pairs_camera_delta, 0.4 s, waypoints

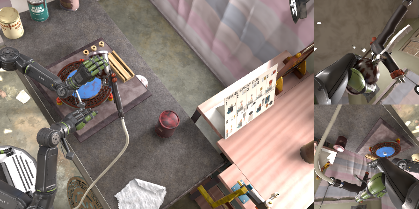R -261 40 1312, 79 -53 30, -29 10 95, 96, tips 15 -12 123, 21 104 125, 4 107 126, -13 107 122, -28 104 102. L -232 -169 1403, 81 -52 26, -22 14 97, 70, tips 17 -5 124, 21 -95 127, 4 -87 126, -13 -91 122, -28 -93 108. Base. Camera 2452, 17 -44 -88

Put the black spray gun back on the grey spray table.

R: position x=+0 y=-1 z=+1 thumb thumb_x=+0 thumb_y=+0 thumb_z=+0 index index_x=+0 index_y=+1 index_z=+0 middle middle_x=+0 middle_y=+0 middle_z=+0 ring ring_x=+0 ring_y=+0 ring_z=+0 little little_x=+0 little_y=+0 little_z=+1 | L: position x=+0 y=-2 z=+0 rotation rx=-1.4 ry=+0.3 rz=-0.8 grip=-15 thumb thumb_x=+3 thumb_y=-34 thumb_z=-3 index index_x=+0 index_y=+4 index_z=+1 middle middle_x=-1 middle_y=+10 middle_z=-2 ring ring_x=-1 ring_y=+4 ring_z=+0 little little_x=+0 little_y=+2 little_z=+1 | base forward=+34 left=+18 turn_left=-8.0
